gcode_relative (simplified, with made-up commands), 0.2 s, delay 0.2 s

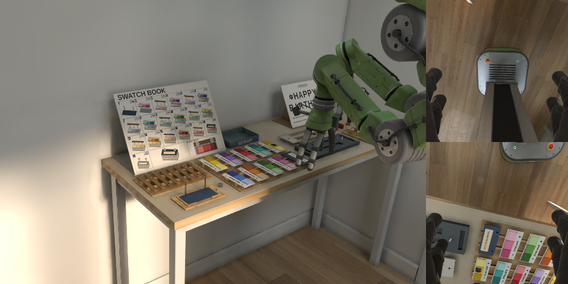R 375 -262 204, 0 0 -100, 0 100 0, 126, tips 18 -74 147, 18 74 147, -18 74 147, -18 -74 147. L 311 54 203, 0 0 -100, 0 -100 0, 126, tips 18 74 147, 18 -74 147, -18 -74 147, -18 74 147. Base. Camera -115 1146 711, 54 -74 -39, -80 -60 4

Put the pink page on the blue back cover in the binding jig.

T1 G91 G1 X0.5 Y-0.1 Z-0.2
T2 G91 G1 X0.5 Y-0.1 Z-0.2
M100 (base) 45.0 34.7 -4.3
